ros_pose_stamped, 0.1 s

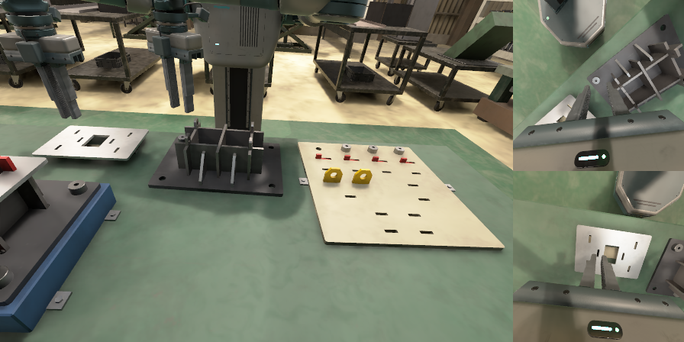R 508 -381 92, 0 0 -100, 1 100 0, 13. L 463 -122 108, 0 0 -100, 54 84 0, 39. Camera 1072 50 358, -80 4 -60, 1 100 6
right_pose: {position: {x: 0.5079, y: -0.3809, z: 0.0922}, orientation: {x: -0.004, y: -1.000, z: -0.002, w: 0.000}}
right_gripper: {position: 0.0125}
left_pose: {position: {x: 0.4634, y: -0.1223, z: 0.1084}, orientation: {x: 0.281, y: 0.960, z: 0.000, w: 0.002}}
left_gripper: {position: 0.0394}

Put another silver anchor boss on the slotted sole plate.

right_pose: {position: {x: 0.5082, y: -0.3805, z: 0.0921}, orientation: {x: -0.004, y: -1.000, z: -0.001, w: 0.000}}
left_pose: {position: {x: 0.4632, y: -0.0657, z: 0.1442}, orientation: {x: 0.296, y: 0.955, z: 0.000, w: 0.002}}
left_gripper: {position: 0.0423}
